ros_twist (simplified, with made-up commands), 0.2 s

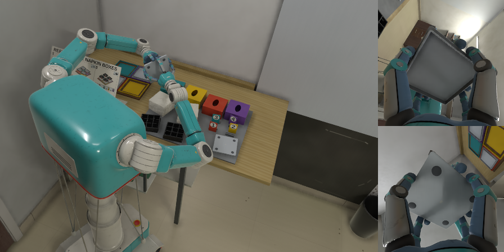R 494 115 1131, 35 94 0, -93 34 -15, 119, tips 0 -66 124, 66 0 123, 0 65 123, -64 0 124. L 498 124 1131, -35 -94 0, 85 -31 43, 122, tips 0 67 123, 68 0 123, 0 -69 123, -65 0 123. Base. Camera -425 -781 2023, 58 42 -70, 66 -75 9

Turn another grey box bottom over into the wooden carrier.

right_twist: {linear: {x: 0.001, y: 0.000, z: 0.002}, angular: {x: 0.00, y: 0.00, z: 0.00}}
right_gripper: {position: 0.098}
right_thumb: {thumb_x: 0.000, thumb_y: 0.000, thumb_z: 0.000}
right_index: {index_x: 0.001, index_y: 0.000, index_z: -0.005}
right_middle: {middle_x: -0.005, middle_y: -0.001, middle_z: -0.002}
right_ring: {ring_x: 0.000, ring_y: 0.000, ring_z: 0.000}
left_twist: {linear: {x: 0.000, y: 0.000, z: 0.000}, angular: {x: 0.00, y: 0.00, z: 0.00}}
left_gripper: {position: 0.104}
left_thumb: {thumb_x: 0.000, thumb_y: -0.024, thumb_z: 0.006}
left_index: {index_x: -0.070, index_y: 0.000, index_z: 0.015}
left_middle: {middle_x: 0.000, middle_y: 0.061, middle_z: 0.012}
left_ring: {ring_x: 0.044, ring_y: 0.000, ring_z: 0.012}
cmd_vel: {linear: {x: 0.000, y: 0.000}, angular: {z: 0.00}}
